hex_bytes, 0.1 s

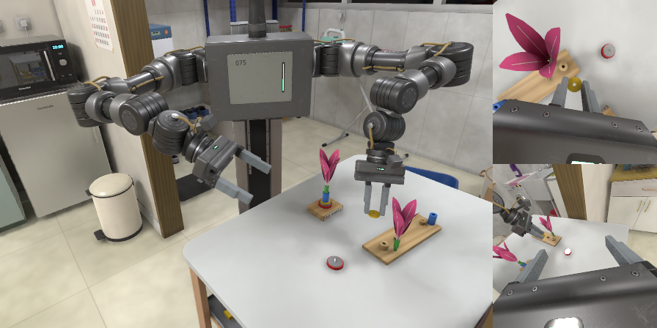R 4 359 574, 85 42 -32, -36 0 -93, 110. L 301 512 665, -10 93 -36, -97 0 26, 25. Base. Camera 1396, -2 48 88, 100 4 0

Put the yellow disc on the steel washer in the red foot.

8008008008008008000008878D78508198007D1FFD800800800
